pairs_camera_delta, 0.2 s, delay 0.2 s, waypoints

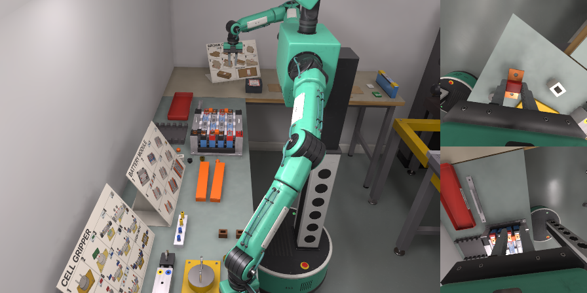R 75 -499 2047, 0 83 55, 100 2 -3, 26. L 55 499 1067, -1 83 55, -93 19 -30, 30. Base. Camera 1056, 1 -84 -55

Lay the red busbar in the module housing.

R: position x=+1 y=-1 z=+1 rotation rx=+0.4 ry=+0.3 rz=+0.2 | L: position x=+4 y=-107 z=-9 rotation rx=+0.1 ry=+4.9 rz=+3.4 grip=-13 | base forward=+0 left=+0 turn_left=+0.0
